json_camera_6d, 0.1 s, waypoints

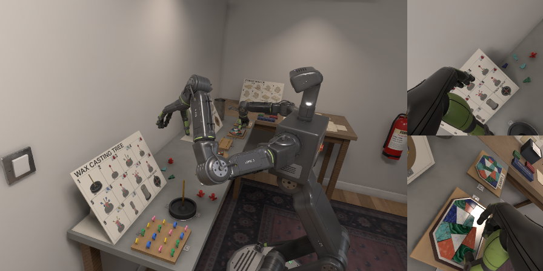R 276 -42 1875, -13 95 27, 35 -22 91, 37, tips 15 11 114, 15 83 115, 7 44 74, -10 40 66, -21 39 59. L -112 -28 986, -8 91 40, 84 28 -47, 96, tips 15 12 123, 21 -106 124, 4 -106 125, -13 -107 122, -28 -104 102. Base. Camera 736, 7 -91 -40
{"right": {"position": [0.276, -0.042, 1.875], "rotation": [-0.930, -0.212, 0.301, 0.345, -0.215, 0.914], "gripper": 0.037, "thumb": [0.015, 0.011, 0.114], "index": [0.015, 0.083, 0.115], "middle": [0.007, 0.044, 0.074], "ring": [-0.010, 0.040, 0.066], "little": [-0.021, 0.039, 0.059]}, "left": {"position": [-0.112, -0.028, 0.986], "rotation": [0.540, -0.302, 0.786, 0.838, 0.280, -0.469], "gripper": 0.096, "thumb": [0.015, 0.012, 0.123], "index": [0.021, -0.106, 0.124], "middle": [0.004, -0.106, 0.125], "ring": [-0.013, -0.107, 0.122], "little": [-0.028, -0.104, 0.102]}, "base": [0.000, 0.000, 0.000]}

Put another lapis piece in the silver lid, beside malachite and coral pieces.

{"right": {"position": [0.276, -0.030, 1.879], "rotation": [-0.930, -0.212, 0.301, 0.345, -0.218, 0.913], "gripper": 0.038, "thumb": [0.014, 0.010, 0.114], "index": [0.015, 0.083, 0.115], "middle": [0.007, 0.044, 0.073], "ring": [-0.010, 0.040, 0.066], "little": [-0.022, 0.039, 0.060]}, "left": {"position": [-0.111, -0.028, 0.986], "rotation": [0.538, -0.303, 0.787, 0.839, 0.279, -0.467], "gripper": 0.096, "thumb": [0.015, 0.012, 0.123], "index": [0.021, -0.106, 0.124], "middle": [0.004, -0.106, 0.125], "ring": [-0.013, -0.107, 0.122], "little": [-0.028, -0.104, 0.102]}, "base": [0.000, 0.000, -0.001]}
